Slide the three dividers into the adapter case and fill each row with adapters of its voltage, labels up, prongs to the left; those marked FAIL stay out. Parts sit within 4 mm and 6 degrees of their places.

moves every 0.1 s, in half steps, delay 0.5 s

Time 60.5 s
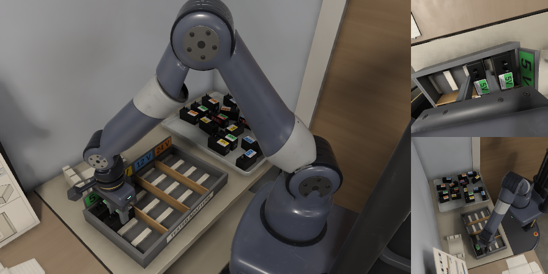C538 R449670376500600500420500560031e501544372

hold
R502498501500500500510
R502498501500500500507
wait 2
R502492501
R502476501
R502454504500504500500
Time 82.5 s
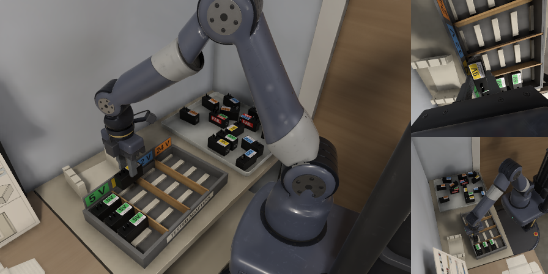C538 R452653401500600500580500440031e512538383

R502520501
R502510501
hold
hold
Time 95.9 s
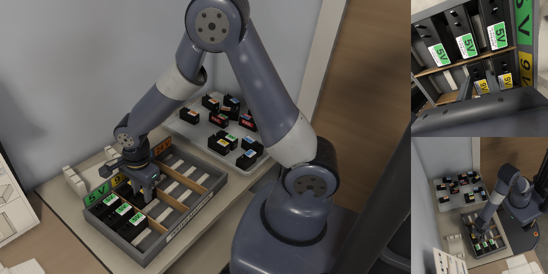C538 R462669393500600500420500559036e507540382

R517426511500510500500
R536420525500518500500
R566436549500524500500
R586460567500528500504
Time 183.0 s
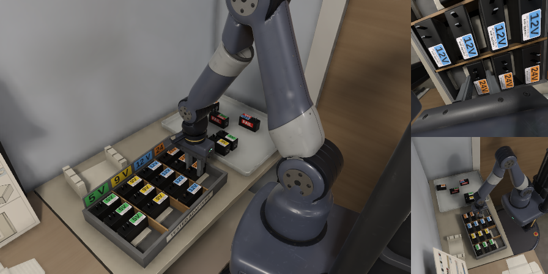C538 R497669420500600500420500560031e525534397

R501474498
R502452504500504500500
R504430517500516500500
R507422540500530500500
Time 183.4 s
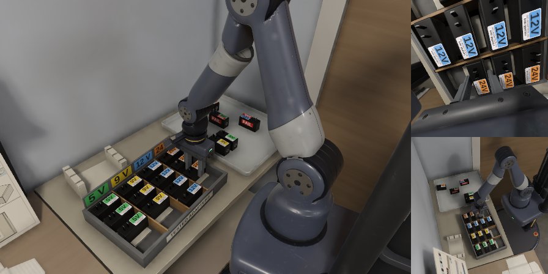C538 R497669420500600500420500560038e525534397

R511436576500544500500
R514458604500552500504
R516480617500556500500
R517492622500556500500
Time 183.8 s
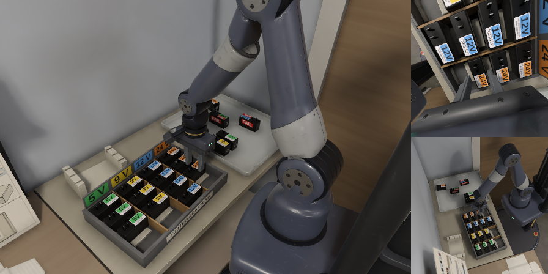C538 R497662421500600500421500562038e529531394

R515500621500556500500
R516500624501556498500
R517500622501556498500
R516500620503556499500
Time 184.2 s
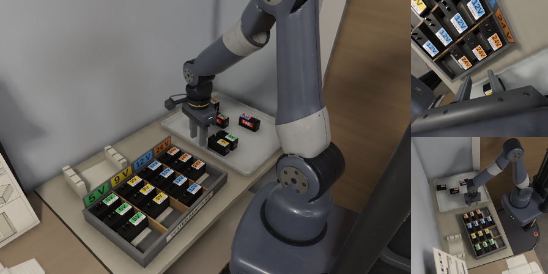C538 R500650438500600500446500584042e537529393

R516500620502556501500
R515500621502556501500
R515500621501556498500
R515502618501556498500
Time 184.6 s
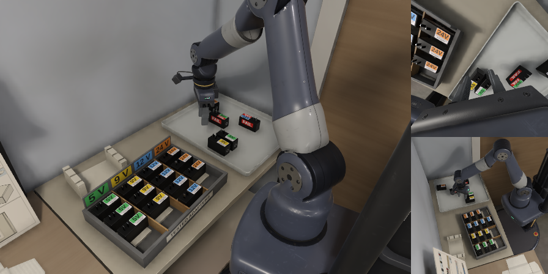C538 R503650465500600499485501599042e536535408

R516506620503556499500
R516514612502554501500
R513528598502550501500
R509540575503540499500
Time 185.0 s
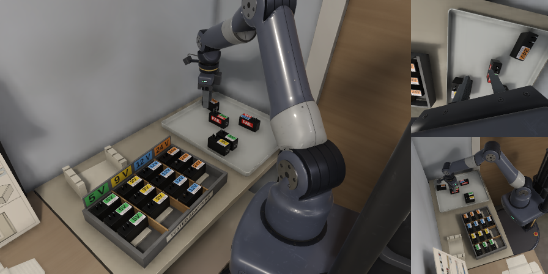C538 R507650491500600499527501596042e535545423

R506544539503524499500
R501536513502510501500
R499518502
hold
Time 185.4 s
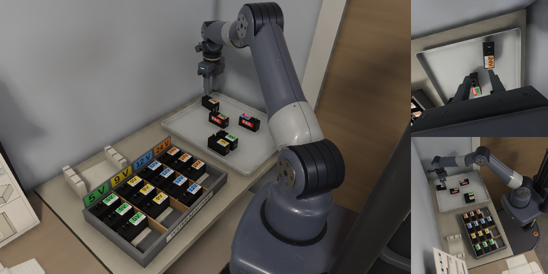C538 R510652516500600499564501577042e535561439

hold
hold
hold
R500496496
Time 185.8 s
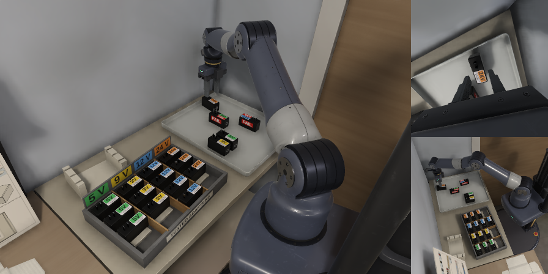C538 R511661524500600499575501566042e535574448

hold
R500496496
R499498497
hold
hold
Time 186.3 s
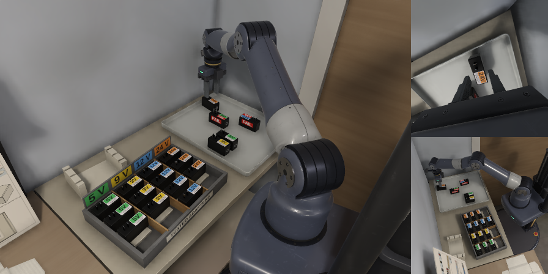C538 R511661524500600500575500566042e535574448

hold
hold
hold
R501516498
R500534500
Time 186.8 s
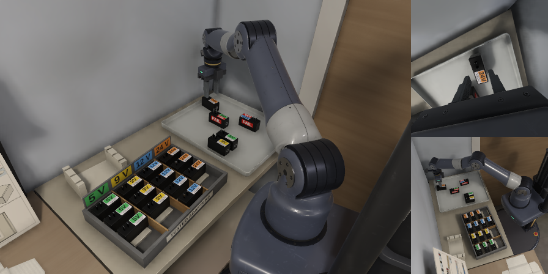C538 R511661523500600500575500566042e535574447

R500536500
R498526499
R499512497
R501504498
hold
R501498498500502500480
hold
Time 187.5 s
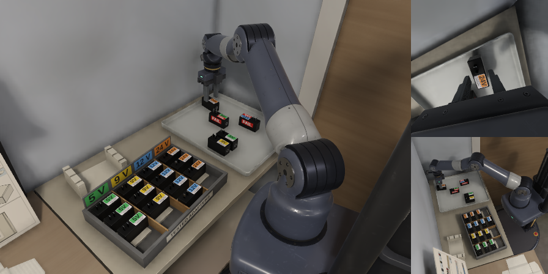C538 R511667524500600500575500566042e534577449

hold
hold
hold
hold
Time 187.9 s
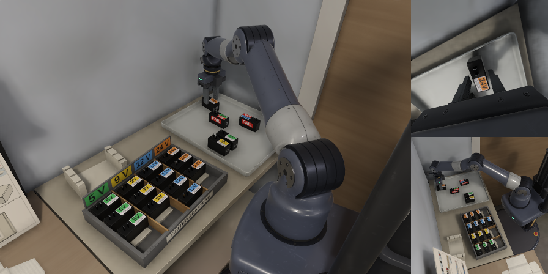C538 R511669524500600500575500566042e534578449

R501478498
R501456498
R499426497500498500500
R500408488500492500500
R500402462500476500500
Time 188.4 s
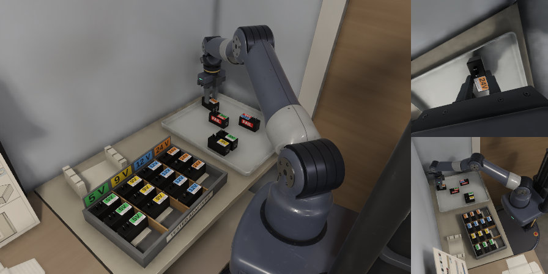C538 R511669524500600500575500566031e534578449

R501412432500458500500
R500438403500450500500
R500466384500448500500
R499488379500448500500
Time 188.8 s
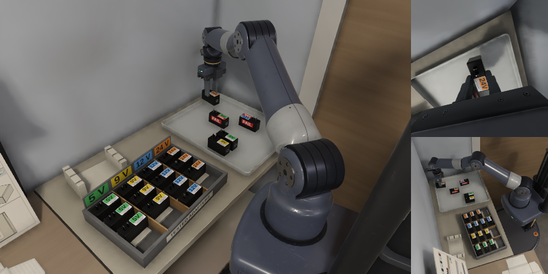C538 R511657523500600500575500567031e535574447

R499496376498446499500
R500500374498446499500
R500498374498446499500
R500498374497448501500
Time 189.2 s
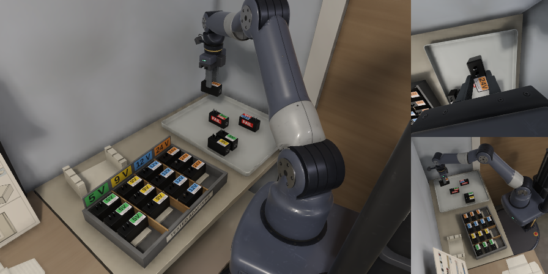C538 R510642507500600500551500586031e537555435

R500500374497448501500
R499500376498448499500
R499498376500446500500
R500498377499448502500
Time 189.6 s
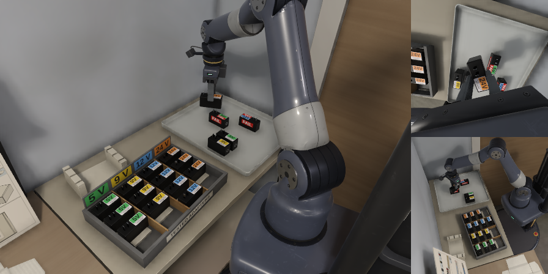C538 R510641481500600501513499599031e539539417

R499500376497448501500
R499504376498446499500
R499510383498448499500
R500524393497452501500
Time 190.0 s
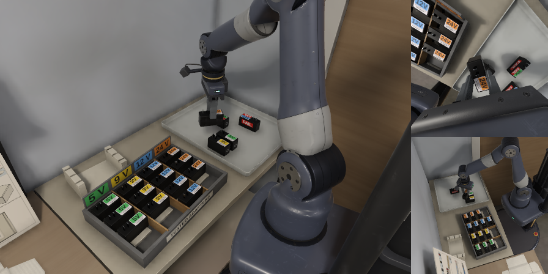C538 R509641454500600501474500597031e542529400

R499538416497460501500
R498546451499474502500
R497542482500488500500
R499524497
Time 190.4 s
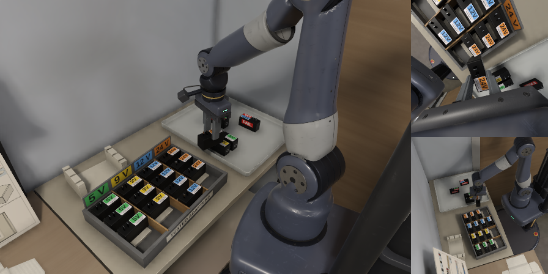C538 R509642427500600501438500578031e548524383

R500508500
R502500501
hold
hold
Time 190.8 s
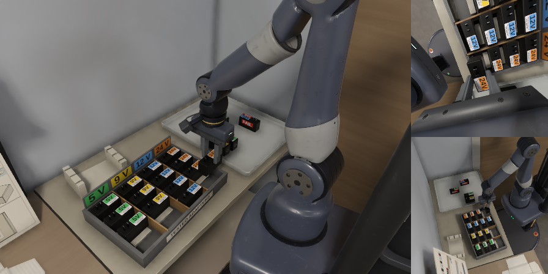C538 R509650412500600500420500560031e549524378

hold
R501500503
R500500504
hold
hold
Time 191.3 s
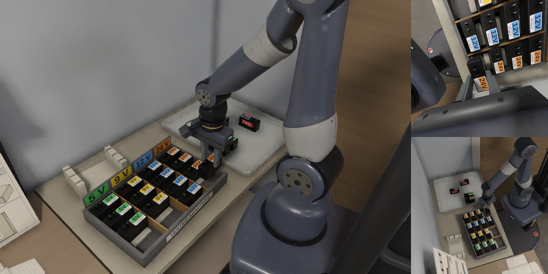C538 R509652412500600500420500560031e546524381

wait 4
R499514502
R497530501
R497540501
R499542502
R501542503
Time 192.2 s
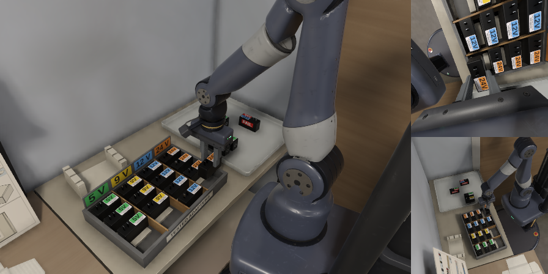C538 R509652412500600500420500560031e546524381

R502540501
R500532500
R500522500
R500510500
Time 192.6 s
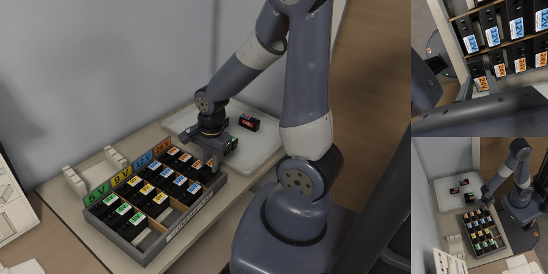C538 R508659412501600500420500560031e541526385

hold
hold
R500500500
hold
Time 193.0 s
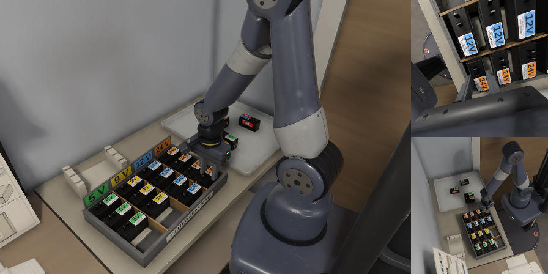C538 R508667413500600500420500560031e533529391

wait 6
R500500500500500500510
R500500500500500500505
hold
hold
R502494501
R503478499
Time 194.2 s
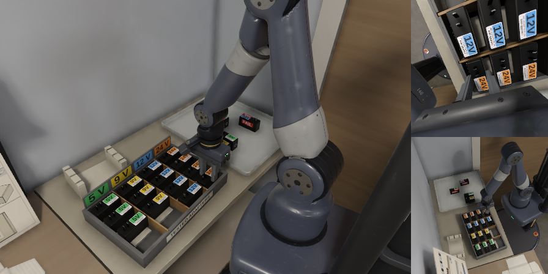C538 R508667413500600500420500560031e532530392

R503458502499504502500
R507440519499526502500
R511432538500548500500
R517444563501564498500
R520462584501572498482
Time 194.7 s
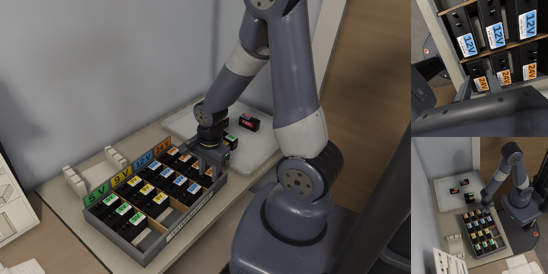C538 R508667413500600500420500560036e532530392

R524480596500578500500
R525492599500578500500
R525498599500576500500
R524502601501576498500
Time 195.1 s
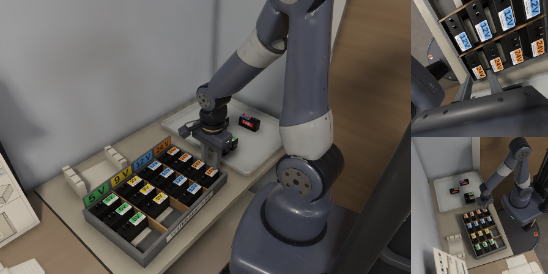C538 R509655417500600500432500574036e543525385

R525508599501576498500
R523514593501574498500
R521528582503570499500
R516540565503560499500
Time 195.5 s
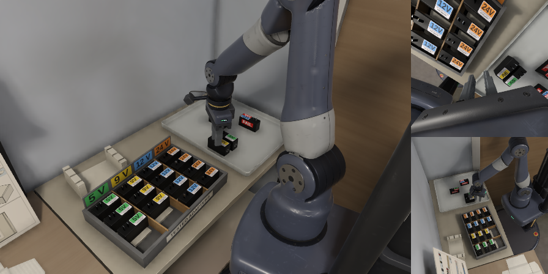C538 R514650436500600500482500598018e545526391

R508544536500538500500
R503540514500520500500
R502524501
hold
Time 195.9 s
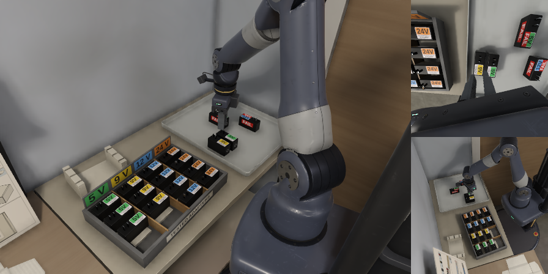C538 R519651457500600499538501592018e543531405

hold
hold
hold
hold
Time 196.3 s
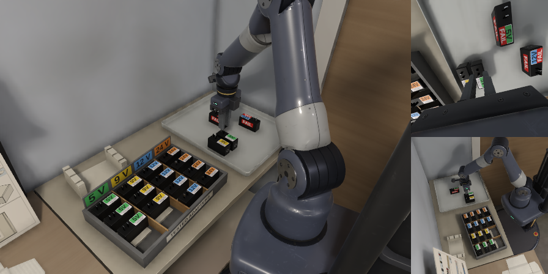C538 R521660466500600499565501576018e541537416

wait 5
R498510496
R496522495
R498522496
R499516497
R500508500
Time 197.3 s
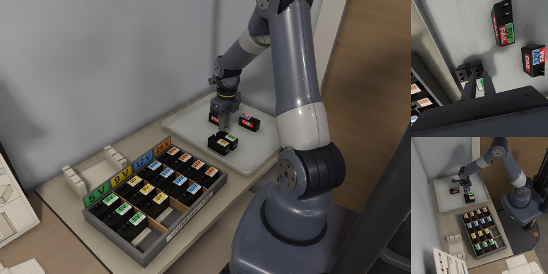C538 R521661466500600500565500576018e541538416

hold
hold
R501500498500500500482
hold
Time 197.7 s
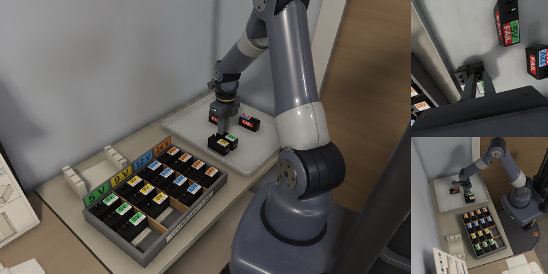C538 R521665466500600500565500576018e540539418

hold
hold
hold
hold
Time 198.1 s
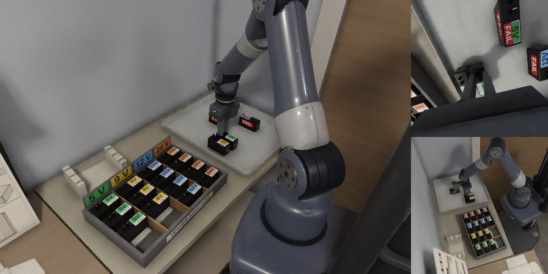C538 R521666466500600500565500576018e540540419

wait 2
R501480498
R501456498
R501430498
R497412493500496500500
R486406470500480500500
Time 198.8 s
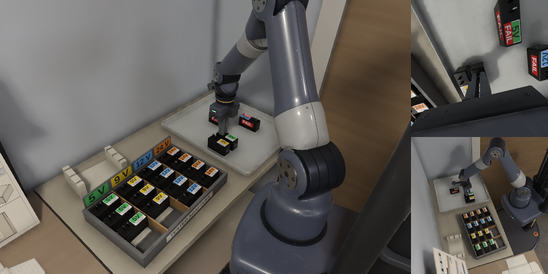C538 R521666466500600500565500576006e540540419

R474412441500464500500
R459440415500458500500
R452468401500458500500
R448486391500456500500
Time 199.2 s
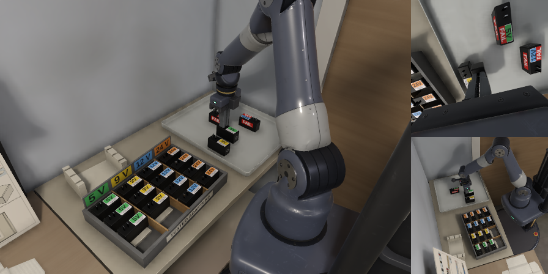C538 R521655465500600500565500576006e542536413

R448496391497456501500
R447500390497454501500
R448502391499456502500
R448500388500456500500
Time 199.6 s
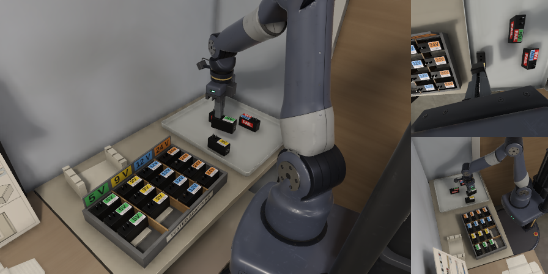C538 R514640452500600500543500590006e545528396

R447500390500454500500
R447500393497456501500
R447500390497456501500
R447502390497456501500
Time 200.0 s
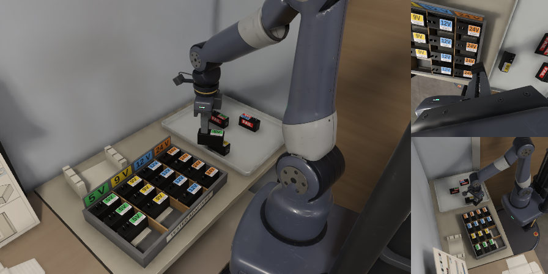C538 R503638428500600500512500599006e547525384

R447502390499456502500
R447500393499456502500
R447500390497456501500
R447504390498456499500
